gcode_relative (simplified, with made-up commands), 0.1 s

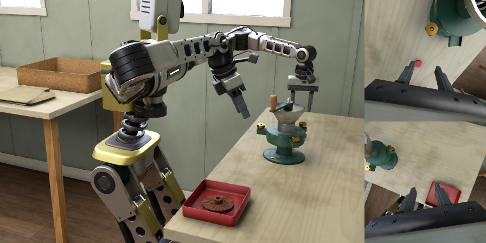R 379 -141 1064, 37 21 -91, 50 -86 0, 46. L 493 360 944, 0 0 -100, -98 -18 0, 51. Base. Camera 637 -1287 1425, -34 88 -32, 93 36 0

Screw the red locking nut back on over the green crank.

T2 G91 G1 X2.3 Y14.4 Z-16.0 A0.0 B-0.2 C3.4 S51.2
